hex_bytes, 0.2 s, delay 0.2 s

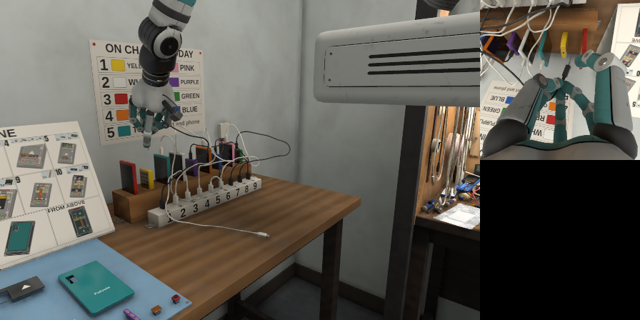R -235 112 825, -28 83 48, -93 -36 7, 0, tips 0 -5 143, 48 -15 147, 6 6 143, -5 9 144, -10 -1 146. Base. Camera 354, 0 23 97, 100 1 0

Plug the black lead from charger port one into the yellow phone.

8387DA9228258227EEFFF800800800800800800800800800800800800800800800800800800
